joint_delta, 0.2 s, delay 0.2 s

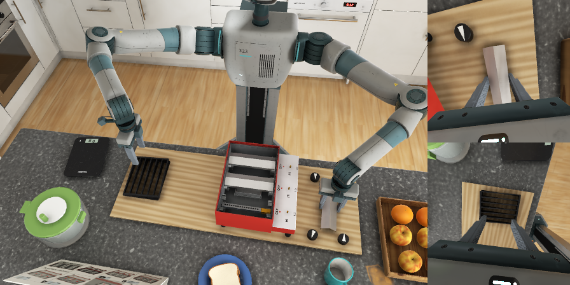R joints 124 58 -124 101 -74 83 127, 581 -411 1122, 0 0 -100, -100 0 0, 72. L joints 94 52 -109 99 -90 74 42, 607 350 948, -1 0 -100, 6 100 0, 55. Torso joints 778. Base. Camera 1288 76 2193, -59 -15 -79, -18 98 -5

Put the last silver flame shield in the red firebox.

R500501500501499499500500 L526500507507519525503494 T501 B500500500
